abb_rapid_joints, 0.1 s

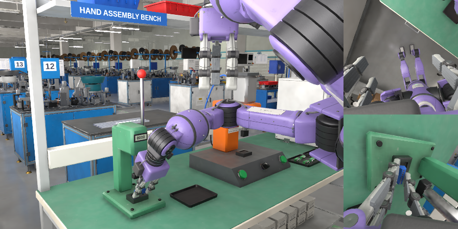R joints 113 65 -80 95 59 -91 14, 729 -248 878, 37 -43 -82, 57 -59 57, 16. L joints 159 61 -74 88 -52 115 -108, 485 54 1265, 0 0 -100, 0 -100 0, 128. Torso joints 322. Camera 513 720 1318, 11 -98 -17, -99 -11 0
T_ROB_R: MoveAbsJ [113.1,65.1,-80.0,94.6,58.6,-91.2,13.6], vmax, fine, tool0;
T_ROB_R: g_MoveTo 15.7;
T_ROB_L: MoveAbsJ [159.4,61.2,-74.3,88.2,-52.4,115.3,-107.7], vmax, fine, tool0;
T_ROB_L: g_MoveTo 128.0;
Set_torso [321.9];

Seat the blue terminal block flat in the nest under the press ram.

T_ROB_R: MoveAbsJ [112.7,65.1,-80.1,94.1,58.1,-90.5,13.4], vmax, fine, tool0;
T_ROB_R: g_MoveTo 0.4;
T_ROB_L: MoveAbsJ [159.4,61.2,-74.3,88.2,-52.4,115.3,-107.8], vmax, fine, tool0;
